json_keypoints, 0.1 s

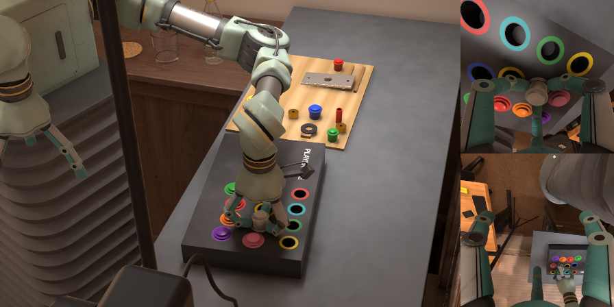R 305 -170 274, 0 0 -100, 0 100 0, 142, tips 0 -82 147, 71 41 147, -71 41 147. L 542 137 56, 0 0 -100, 99 -13 0, 32, tips 0 26 132, 19 -11 132, -21 -13 132. Base. Camera 1208 -625 1022, -55 57 -61, 74 67 -5
{"right": {"points": [305.9, -169.8, 394.1, 305.3, -250.8, 274.0, 305.5, -88.7, 274.1], "thumb": [0.0, -81.8, 146.7], "index": [70.7, 40.8, 146.7], "middle": [-70.7, 40.8, 146.7]}, "left": {"points": [542.1, 137.3, 176.2, 567.7, 133.9, 56.2, 515.7, 140.8, 56.3], "thumb": [0.0, 25.7, 131.8], "index": [19.0, -11.3, 131.8], "middle": [-21.3, -12.9, 131.9]}, "base": [0.0, 0.0, 0.000]}

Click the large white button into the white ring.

{"right": {"points": [305.7, -169.6, 394.1, 305.0, -250.8, 274.2, 305.3, -88.7, 274.1]}, "left": {"points": [542.1, 137.0, 176.0, 568.8, 133.5, 55.9, 514.7, 140.6, 56.0], "thumb": [0.0, 25.4, 131.8], "index": [22.0, -12.2, 131.8], "middle": [-21.1, -12.6, 131.8]}}
